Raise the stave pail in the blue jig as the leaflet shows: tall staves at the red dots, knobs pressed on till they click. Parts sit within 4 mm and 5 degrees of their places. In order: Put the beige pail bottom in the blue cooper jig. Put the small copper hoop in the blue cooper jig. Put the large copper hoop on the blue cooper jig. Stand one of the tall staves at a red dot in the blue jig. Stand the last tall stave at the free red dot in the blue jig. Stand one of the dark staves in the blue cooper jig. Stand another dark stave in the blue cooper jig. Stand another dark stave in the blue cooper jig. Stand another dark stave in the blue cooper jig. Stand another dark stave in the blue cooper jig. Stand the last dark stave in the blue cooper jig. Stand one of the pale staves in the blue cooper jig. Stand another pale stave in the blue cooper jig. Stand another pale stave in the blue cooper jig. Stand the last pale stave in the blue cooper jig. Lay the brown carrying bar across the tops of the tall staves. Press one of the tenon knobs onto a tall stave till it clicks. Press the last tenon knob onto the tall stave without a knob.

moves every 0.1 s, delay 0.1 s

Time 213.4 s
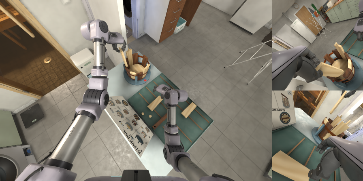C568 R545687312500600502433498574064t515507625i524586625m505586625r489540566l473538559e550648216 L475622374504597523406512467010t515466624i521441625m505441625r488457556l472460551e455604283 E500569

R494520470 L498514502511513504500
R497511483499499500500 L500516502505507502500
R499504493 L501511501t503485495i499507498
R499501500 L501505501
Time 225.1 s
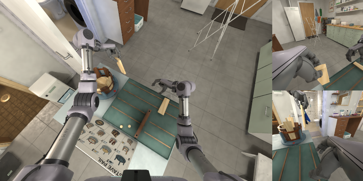C568 R542672318454586478453496588064t515507625i524587626m505586626r489540566l473538559e569645229 L464628363539587471443498418009t515466624i521442625m505441625r488457556l472460550e441607281 E500569

R525532468515480483500 L437486524497470512500
R524529469514479483500 L437486521498470511500
R524527470513479484500 L438489518500472510500
R524525470513479484500 L441493515501474510500
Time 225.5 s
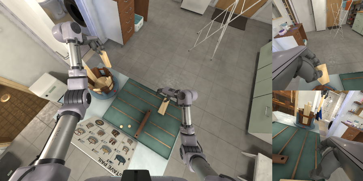C568 R554685305482598489428494569064t515507625i524587626m505586626r489540566l473538559e574646216 L437622373535592484483489402009t515466624i521442625m505441625r488457556l472460550e432603283 E500569

R521521473511480486500 L457505508501482507500
R517515479508483489500 L476515503501490504500
R511509487505489493500 L489517501500495502500
R505504494502495497500 L497511500
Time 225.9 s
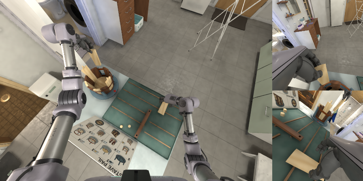C568 R562692297499600499413500549064t515507625i524587626m505586626r489540566l473538559e577646208 L424627375531594490503489401009t515466624i521442625m505441625r488457556l472460550e429604282 E500569

R501501499501499499500 L500505500
hold
hold
hold
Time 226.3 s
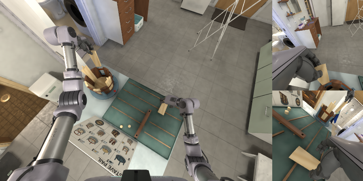C568 R562693296500600500412500548064t515507625i524587626m505586626r489540566l473538559e577646207 L424628375531595491503489401009t515466624i521442625m505441625r488457556l472460550e429605281 E500569

Rt500501500i500499500m500498500 L501504500
R499501500t500502500 L501508500499499499500
R499502500t501509500i500496500m500495499r500500498l500500499 L501512499
R500502500t500501500i500498500m500499500r500501500l500500501 L500513498
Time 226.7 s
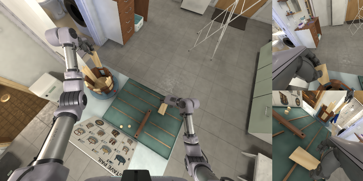C568 R562693296500600500412500548059t515510625i524585626m505584625r489540566l473538559e577646207 L424631375532594490504488401009t515466624i521442625m505441625r488457556l472460550e429605281 E500569

R500502500m500501500r500500501l500500501 L500516497
Ri500501500r500500501 L500517497
R499502500m500501500 L500522497
R500502500499500500500 L500525497
